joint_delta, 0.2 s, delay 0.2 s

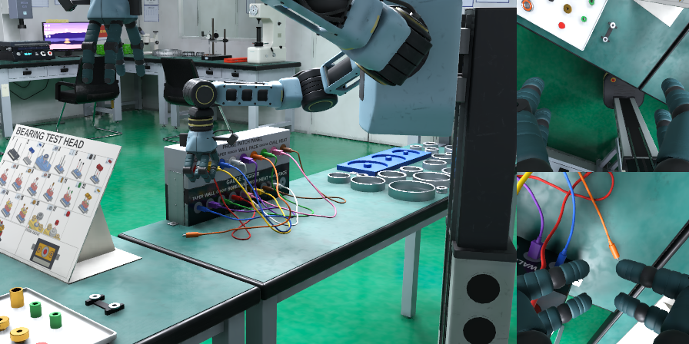R joints 48 39 -54 86 58 -94 -53, 511 -229 133, -1 0 -100, 0 100 0, 21, tips 19 -19 109, 19 19 109, -19 19 109, -19 -18 109. L joints 125 39 -111 79 -64 97 -53, 522 227 442, 0 0 -100, 0 -100 0, 112, tips 19 66 131, 19 -66 131, -19 -66 131, -19 66 131. Torso joints 781. Base. Camera 69 1251 538, 19 -95 -24, -98 -20 0

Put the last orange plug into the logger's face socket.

R470427450373449611402501t500500500i500499500m500500500r500500500 L500501500501500500500500 B500500500
